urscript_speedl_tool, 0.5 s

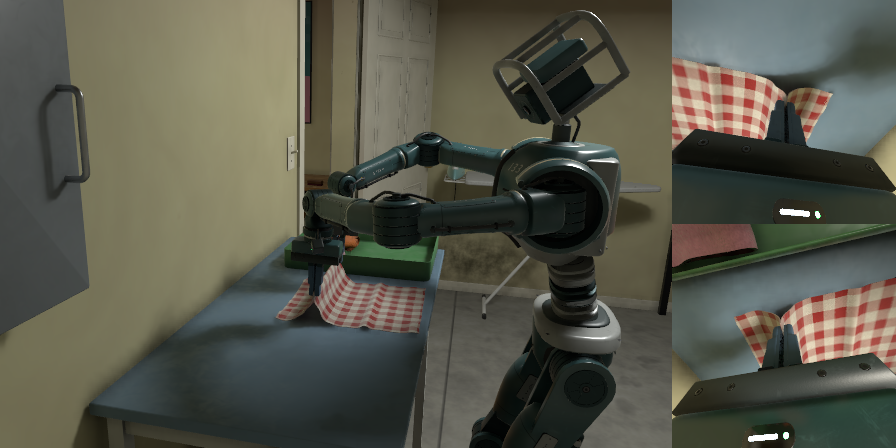R 14 483 1511, -3 100 0, 98 3 -19, 3. L -40 481 1256, -4 100 1, -98 -4 20, 2. Base. Camera 561, 0 25 97, 100 -2 0

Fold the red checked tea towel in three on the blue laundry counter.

speedl(in_tool([0.000, 0.178, -0.134, 0.10, 0.01, 0.00]), a=5) # right
rq_move(243) # right
speedl(in_tool([0.000, -0.173, -0.137, -0.12, 0.01, 0.00]), a=5) # left
rq_move(254) # left
set_base([0.000, 0.000, 0.000])
